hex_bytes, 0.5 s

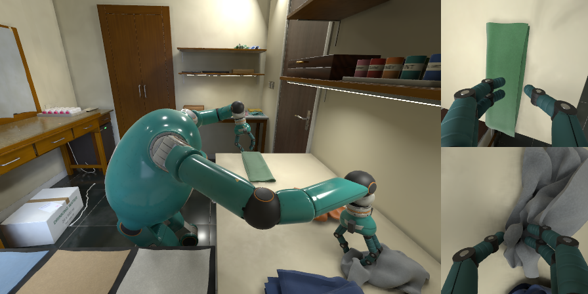R 418 513 453, 15 98 -9, 59 -16 -79, 34, tips 0 -24 146, 12 29 147, -12 25 147. L 154 408 1059, 26 96 -6, -96 25 -8, 31, tips 0 25 145, 12 -23 146, -12 -23 146. Base. Camera 1347, 0 36 93, 100 -1 0

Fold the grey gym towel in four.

800800800800800800E248008618028007C17F68007B07F8800800800800800800C1F800800800800800800800800800800800800
